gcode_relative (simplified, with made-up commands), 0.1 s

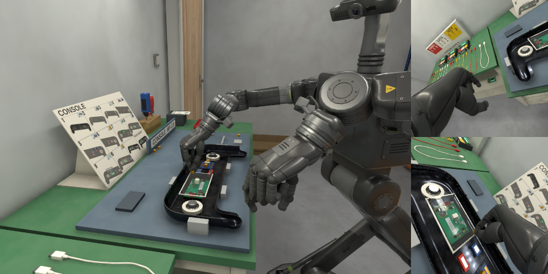R 529 -69 68, 1 1 -100, 97 22 2, 0, tips 14 43 124, 16 52 125, 7 45 63, -10 43 56, -22 42 51. L 417 313 168, 0 0 -100, -100 0 0, 24, tips 15 -19 124, 15 -74 125, 6 -43 74, -10 -40 66, -21 -39 59. Base. Camera 580 677 428, -12 -94 -32, -99 12 1

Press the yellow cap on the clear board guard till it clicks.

T1 G91 G1 X0.5 Y-0.1 Z2.9
T2 G91 G1 X0.0 Y0.0 Z0.0 A0.0 B0.0 C0.0 S24.6
